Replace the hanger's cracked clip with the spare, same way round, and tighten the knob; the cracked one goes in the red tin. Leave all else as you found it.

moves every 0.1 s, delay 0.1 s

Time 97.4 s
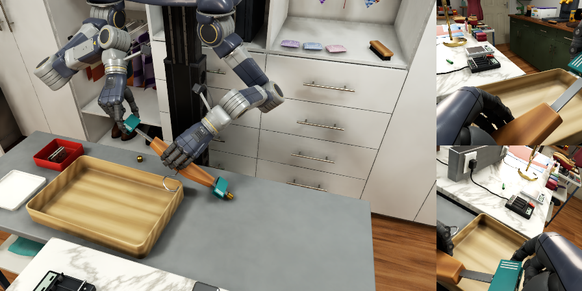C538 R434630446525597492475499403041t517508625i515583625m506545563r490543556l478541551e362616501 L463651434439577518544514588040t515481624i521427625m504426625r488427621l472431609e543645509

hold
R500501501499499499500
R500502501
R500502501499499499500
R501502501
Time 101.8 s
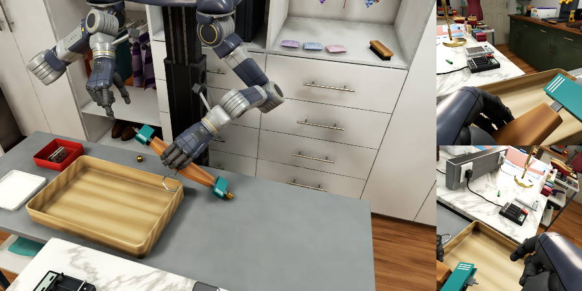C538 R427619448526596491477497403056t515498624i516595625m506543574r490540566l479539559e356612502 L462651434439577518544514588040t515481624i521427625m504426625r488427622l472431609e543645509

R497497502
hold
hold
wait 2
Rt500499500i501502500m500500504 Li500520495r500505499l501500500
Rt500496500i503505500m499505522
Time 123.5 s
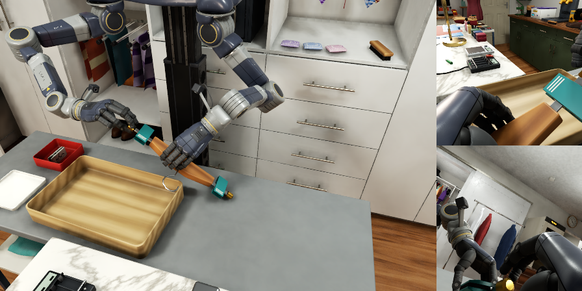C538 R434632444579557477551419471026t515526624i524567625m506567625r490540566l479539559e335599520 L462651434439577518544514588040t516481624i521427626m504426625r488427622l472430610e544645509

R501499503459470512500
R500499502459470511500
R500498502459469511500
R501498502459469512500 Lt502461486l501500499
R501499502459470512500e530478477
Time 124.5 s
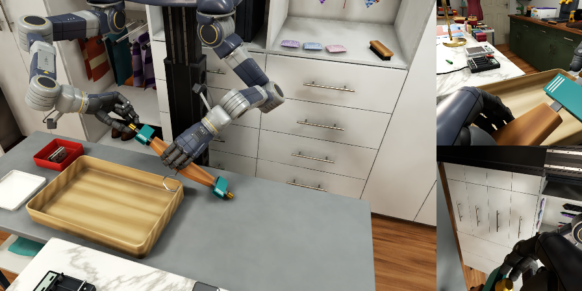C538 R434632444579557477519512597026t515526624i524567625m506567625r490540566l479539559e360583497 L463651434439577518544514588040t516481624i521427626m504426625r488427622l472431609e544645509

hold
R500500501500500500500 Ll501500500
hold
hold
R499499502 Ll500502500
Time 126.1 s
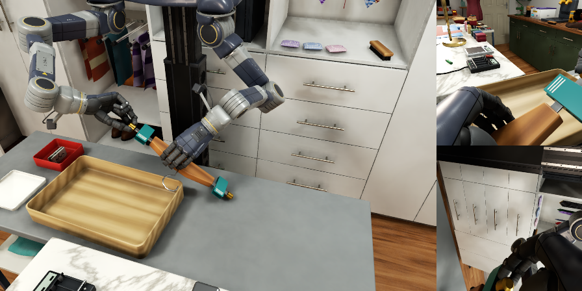C538 R434632444579557477524506597011t515534624i524560625m506560624r490540563l479539558e359585497 L462651434439577518545515588040t515481624i521427626m504426625r488427622l472431608e544645509

R498499502539528488500r500500497l500500498 Lt502460486l501500500
R498499502540529488500r500500497l500500498
R499499502540529488500e474516521
R499498502539529488500r500501497l500501498
R499499502540529489500
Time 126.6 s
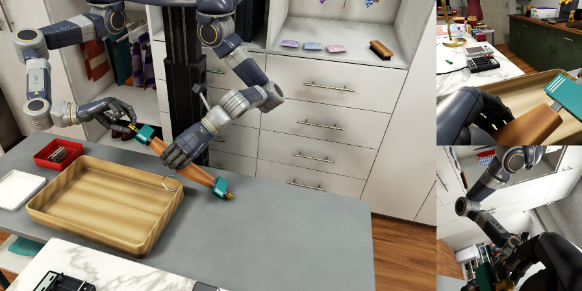C538 R434632444579557478560435547010t515534624i524559624m506559625r490540559l479540554e348596505 L462651434439577518545514588040t515481624i521427626m504426625r488427622l473430609e544645509

R499499502540529489500
R499499502540529488500t502515495r499501499l500501498
R499498502540529488500
R499498502540529489500
R499499502539529489500r500502499
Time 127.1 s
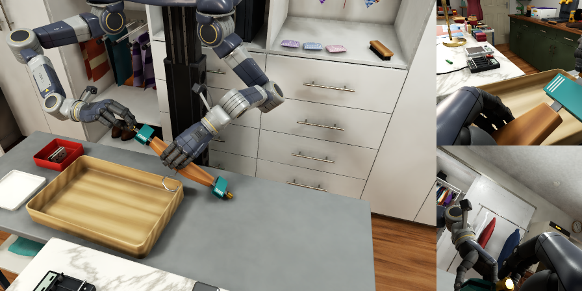C538 R434632444580557478544421457010t515534624i524559624m506559625r490541557l478541551e335601521 L462651434439577518544514588040t515481624i521427626m504426625r488427622l473430609e544645509

R499499502539529489500
R499499502538528489500
R499499502538527490500e512543507
R499500502538527490500e518532493
R499500501538528490500
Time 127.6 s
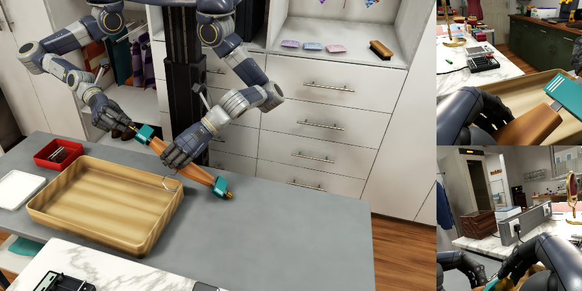C538 R434632444580556478492473404010t515534624i524559624m506559625r490543556l478541551e334618530 L462651434439577518544514588040t516481624i521427626m504426625r488427622l473430609e544645509

R499500500539528490500e519497468
R499500501540528490500 Lm501513496l499501500
R498500501540529490500e520480463
R498500502540529490500
R498499502539528489500e524482470
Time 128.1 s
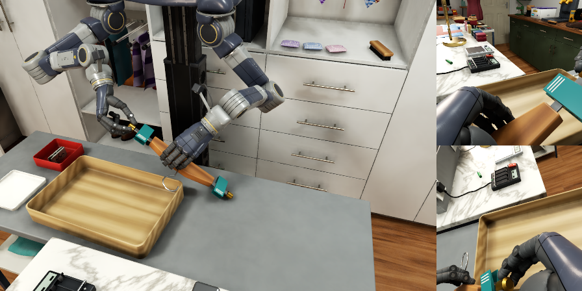C538 R434632444579556477446547430010t515534624i524559624m506559625r490543556l478541551e345617514 L462651434439577518544514588040t516481624i521427626m504426625r488427622l472431609e544645509

R499499502539528489500
R498499502540528489500e520484479
R498500501540528489500
R498499501539528489500e519494486
R498499502532523491500
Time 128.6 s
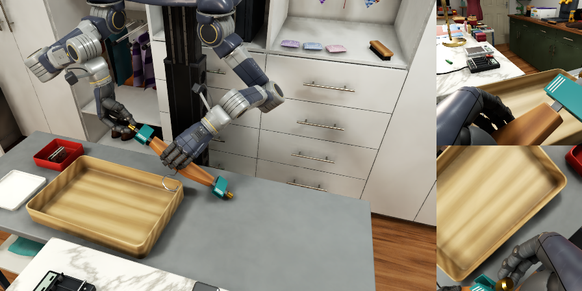C538 R434632444579557477446582516010t515534624i524559624m506559625r490543556l478541551e357609501 L462651434439577518545514588040t516481624i521427626m504426625r488427622l472431609e544645509

R498499502524517494500
R498500502514510497500 Lt501460486l501501500
hold
hold
R498500502498499500500t502513496i498494498m500494497
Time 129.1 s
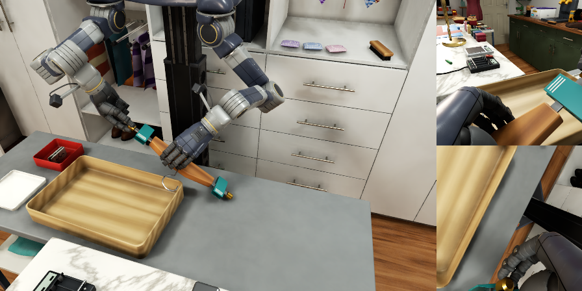C538 R434632444579558478464572559010t515534624i524559624m506559625r490543556l478541551e363609498 L462651434439577518545514588040t516481624i521427626m505426625r488427622l473431609e544645509

R498500501496498501500t501505498i499498499m500497499
R497500501495497501500t500499500i500501500m500501500
R497500502493495502500t500498500i500502500m500502500
R498500502486491504500t499498500i500503500m500503500
R498500501478485506500t500497500i500503500m500504500e488497506
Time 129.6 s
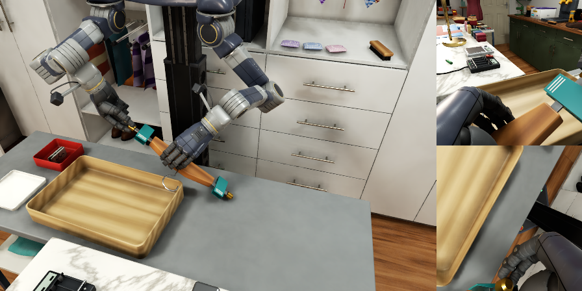C538 R434632444579557477460575553014t516532624i524561625m506561625r490543556l478541551e362609498 L462651434439577518545514588040t516481624i521427626m505426625r488427622l473431609e544645509

R499500502469478508500t500496500i500504500m500505500r500498504l500499503
R499499502462472511500t500496500r500499504
R499499502459470512500i500503500m500503500r500498507l501498506e478505517
R499499501458470512500l500499504
R499500501458470511500r500500503l500500502e475513527
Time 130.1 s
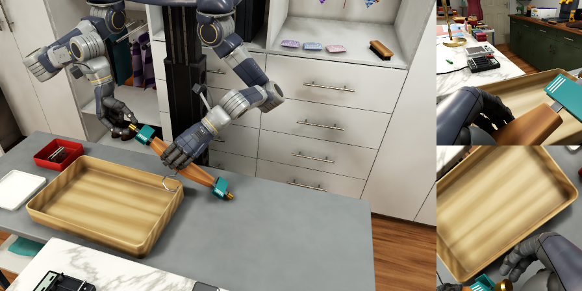C538 R434632444579557477439577481024t515527624i524566625m506566625r490541560l478540554e353610505 L463651434439577518544514588040t515481624i521427626m504426625r488427622l473431609e544645510

R499500502458470511500r500500502l500500502
R499499502458471511500r500500502e477520536
R500499502459471511500
R500499502459471512500r500500502l501500501e481512536
R499500501460472511500l501500501
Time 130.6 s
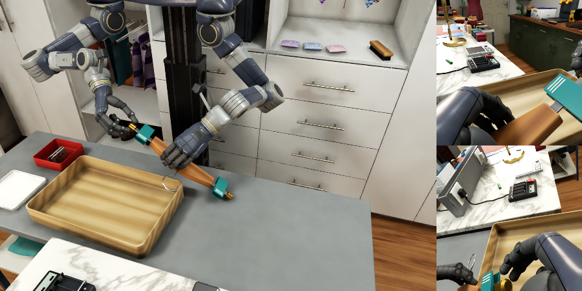C538 R434632444579557478462517409025t515527624i524567625m506567625r490541565l478539558e340619522 L462651434439577518544514588040t515481624i521427626m504426625r488427622l473431609e544645509

R499500500462472510500
R499500500463474510500l500500501
R498499499462474510500
R498499499461473510500
R499498501460471510500
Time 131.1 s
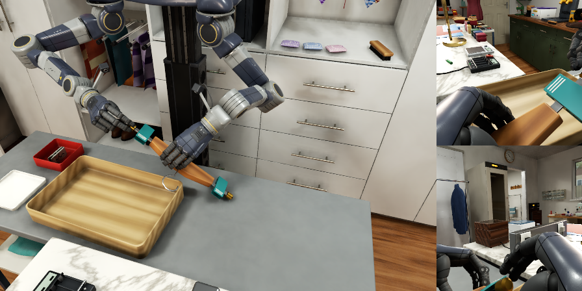C538 R434632444579557477516445418025t515527624i524567625m506567625r490541566l479539560e332606528 L462651434439577518544514588040t515481624i521427626m504426625r488427622l473431609e544645509

R501498502459470511500
R501499502459469511500
R501499502459469511500
R500498502459470511500
R500498503459470512500
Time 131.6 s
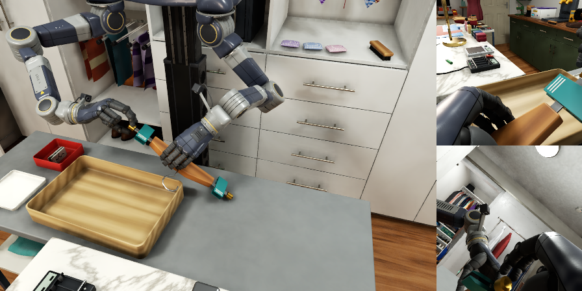C538 R433632444579557477558419500025t515527624i524567625m506567625r490541566l479539560e340597513 L462651434439577518544514588040t515481624i521427626m504426625r488427622l473431609e544645509

R501498503459470512500
R501498502459469511500 Lt502460486l502501500
R501498502459469512500e531478477
R501499502459470512500
R500498502463473510500
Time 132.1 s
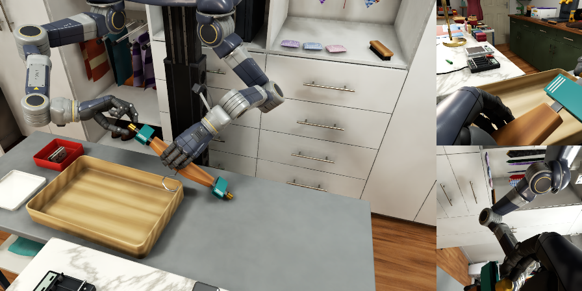C538 R433632444579557478547468583025t515527624i524567625m506567625r490541566l479539560e355590500 L462651434439577518544514588040t515481624i521427626m504426625r488427622l474430609e544645510

R500498502472479508500
R500499502482487505500
hold
Ll499501500
R499499501
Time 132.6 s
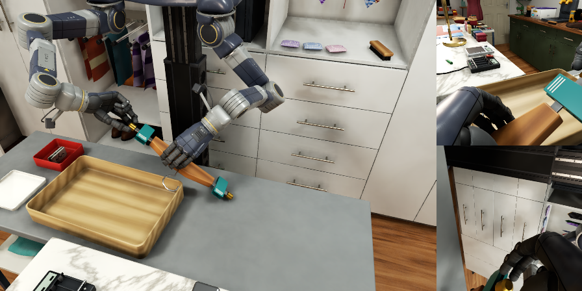C538 R434632444579557478517514598025t515527624i524567625m506567625r490541566l479539560e360581497 L463651434439577518544514588040t515481624i521427626m504426625r488427622l474430609e544645509

hold
Rt500507500i500494500m500496500
Rt500509500i500491500
Rt500503500i499497500m500496500
Rt500503500i499496500m500495500
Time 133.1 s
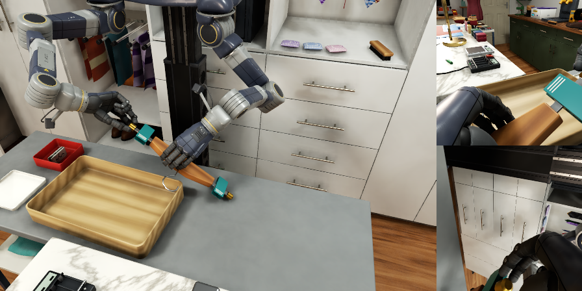C538 R433632444579557478517514598017t515531624i524562625m506564625r490541566l479539560e360581497 L462651434439577518544514588040t515481624i521427626m504426625r488427622l473430609e544645509

Rt500498500i499501500
Rt500501500m500500499
R500500502499500500500t501508497i500498499m500498498r500500498l500500498
Rt501515495i499494498m500496497r500500497
R500499502504503499500t501511497i499495499m500496499l501500497
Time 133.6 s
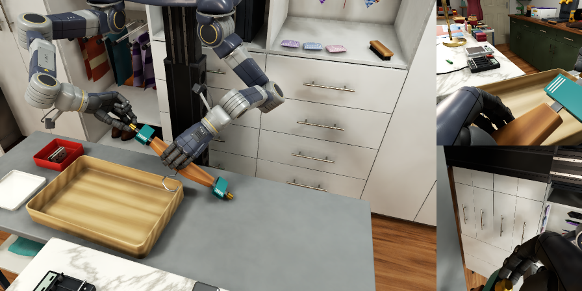C538 R433632444579557478517514597015t515531624i523561625m506562625r490541566l479539560e360581497 L462651434439577518544514588040t515481624i521427626m504426625r488427622l473430609e544645509

R500499502512510497500r500500497
R500500502522517494500m500495499r500500497l501501498
R500500502532524490500t501510497i499494498m500494498r500500497l501501498e488520506
R500500501537528488500t501511497r500500497l500500498 Lt504460486l500502500
R500499502539528488500l500500498
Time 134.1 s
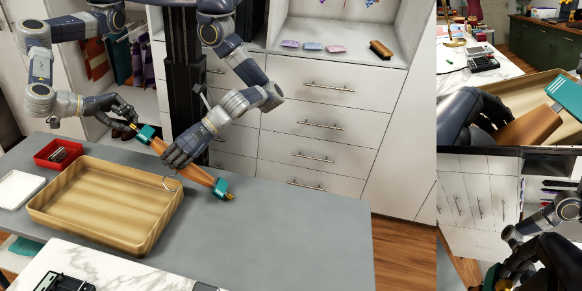C538 R434632444578558477541481589012t515534624i523560625m506561625r490541561l479540555e357587499 L463651434439577518544514588040t515481624i521427626m504426625r488427622l473430609e544645509

R500499502539528488500t501512496r500501497l500500498
R500499502539529488500t502514496i499494498m499494498l500501498e473515524
R500499502539529488500r500501498l500501498
R500500501539528488500t502515495i499493498r499501498
R500500501539528488500m500493497l500501499
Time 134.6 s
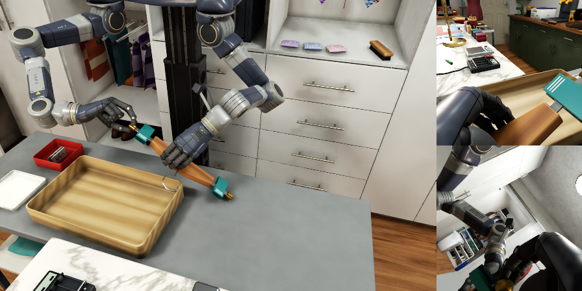C538 R434632445579557477561423520011t515534624i523560625m506561625r490541558l479541552e342596510 L463651434439577518545514588040t515481624i521427626m504426625r488427622l473431609e544645509

R500500501538529489500r500501499e480506527
R500500501538529489500r500501499
R500500501539529489500
R500500501538528489500
R501500501537527490500
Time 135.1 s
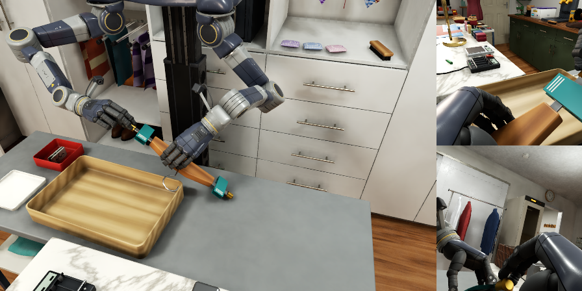C538 R434632444579556477529431433011t515534624i523560625m506561625r490543556l478542551e332602525 L462651434439577518544514588040t516481624i521427626m504426625r488427622l473431609e544645509

R501501501536526490500e510546511
R500501501536526490500e517538499
R500500499537528490500e520524484
R500500500538529490500
R500500500539529489500e521493464
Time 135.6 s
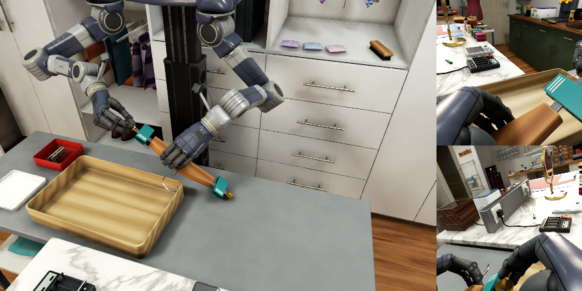C538 R434632445579556477476494403011t515534624i523560625m506561625r490543556l478542551e338622528 L462651434439577518545514588040t516481624i521427626m504426625r488427622l473431609e543645509

R500500500539529489500
R500500499539528489500e523480462
R501500500540528489500e523478465
R500499500540528489500e522477470
R500499501539528489500
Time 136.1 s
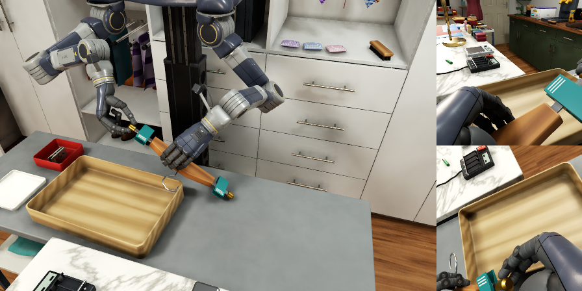C538 R434632445579557476440564452011t515534624i523560625m506561625r490543556l478542551e349615509 L462651434439577518545514588040t516481624i521427626m504426625r488427621l473431609e544645509

R500499501539529489500e523490480
R500499501539529489500
R500499501537526489500
R500500501529521491500
R500500502519514494500
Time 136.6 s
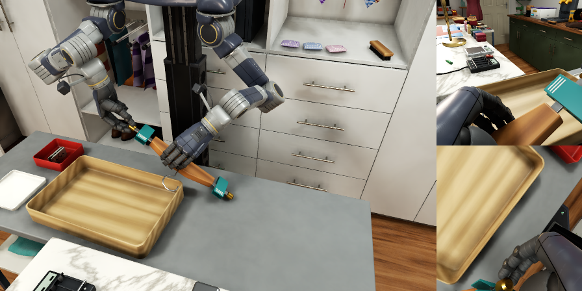C538 R434632444578557476454579540011t515534624i523560625m506561625r490543556l478542551e361610499 L462651434439577518545515588040t516481624i521427626m504426625r488427622l473431609e544645509

R499500502509507497500
Re500497499
R500499502500500500500
hold
R500500501499499500500t501510497i499495498m500496498
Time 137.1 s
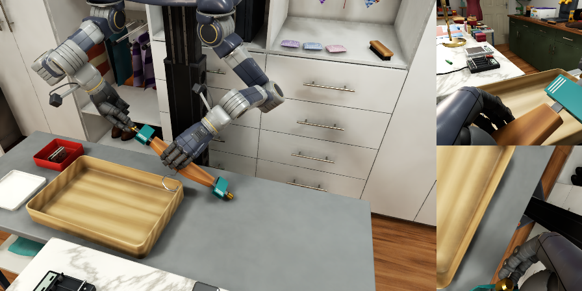C538 R434632445578558476465572560011t515534624i523560625m506561625r490543556l478542551e363610498 L462651434439577518545515588040t515481624i521427626m504426625r488427622l473431609e543645510

R499500501498498500500t500502500i500499500m500499500
R499500501497498501500t500499500i500501500m500501500
R500500502496497501500t500498500i500503500m500502500
R500499502492495502500t500497500i500504500m500504500
R500499501485490504500t500496500i500504500m500505500
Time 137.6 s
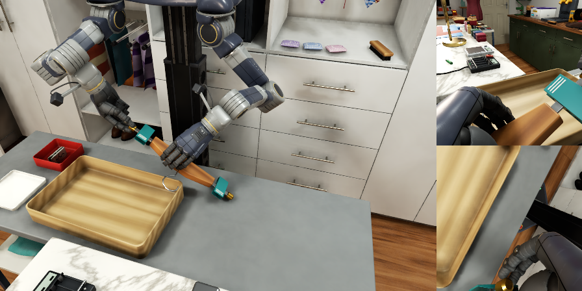C538 R434632444578557477462574555015t515532624i524561625m506562625r490543556l478542551e363610498 L463651434439577518545515588040t515481624i521427626m504426625r488427622l473431609e543645510

R499500501477484507500i500503500m500503500
R499500502468477510500i500502500r500499501l500499501e484499509
R499499502462472511500t500498500m500501500r500497503l500500503
R499499502459470512500i500501500r500498506l500499504e477506518
R499499501458470512500i500501500r500499504l501497504
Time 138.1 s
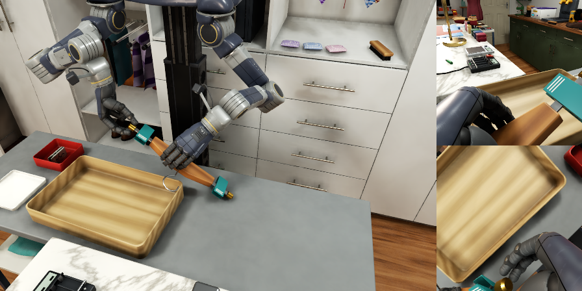C538 R434632444578557476442581507023t515528624i524566625m506566625r490542557l478541552e356611503 L463651434439577518544514588040t516481624i521427626m504426625r488427622l473431609e543645509

R499499501459470512500r500500503l501498504e475513527
R499499502459470512500r500500502l501499504
R499499502458470512500r500500502e477518536
R500499502458471512500r500500502
R499500501458471512500r500500502l500500501e480509536
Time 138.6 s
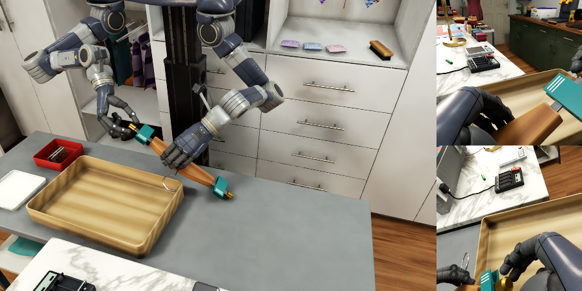C538 R434632444579557477454529416025t515527624i524567625m506567625r490540563l479539559e342619519 L462651434439577518544514588040t516481624i521427626m504426625r488427622l473431609e543645509

R499500501459470512500r500500502
R499500501462472511500r500500502
R498500499463474510500
R498499498461473510500
R499498500460471511500
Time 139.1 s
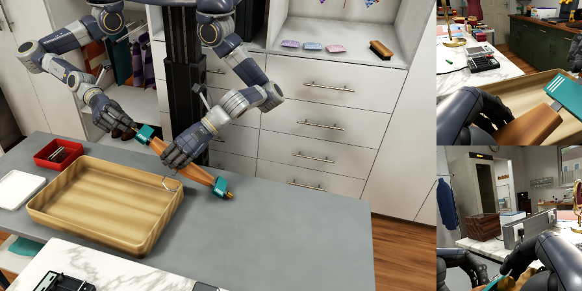C538 R434632445578557476508453412025t515527624i524567625m506567625r490540566l478539560e332612530 L462651434439577518544514588040t516481624i521427626m504426625r488427622l473431609e544645509

R500498502459469512500
R501499502459469512500
R501499502459469512500
R501498502459469511500
R500498502459469511500
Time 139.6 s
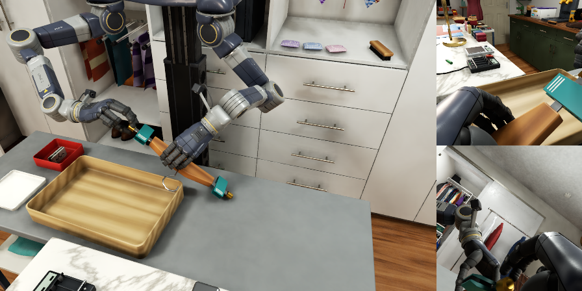C538 R434632444578558476556418487025t515527624i524567625m506567625r490540566l478539560e338600516 L462651434439577518544514588040t516481624i521427626m504426625r488427622l473431609e543645509

R500499503459470512500
R501498503459470512500e529482473
R501498502459469512500
R501498502459469512500
R501498502460471512500
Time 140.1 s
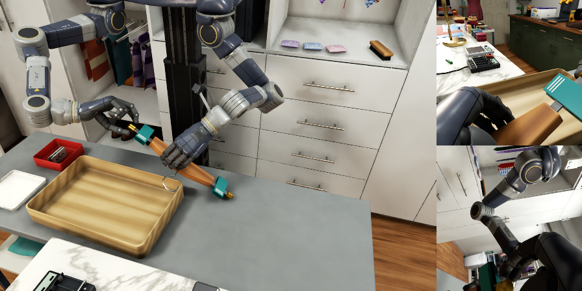C538 R434632444579557477552460575025t515527624i524567625m506567625r490540566l478539560e353592501 L462651434439577518544514588040t516481624i521427626m504426625r488427622l473431609e544646509

R500498502467476510500
R499499502476482507500e511482495
R499499502487490504500
hold
R500500502499500500500
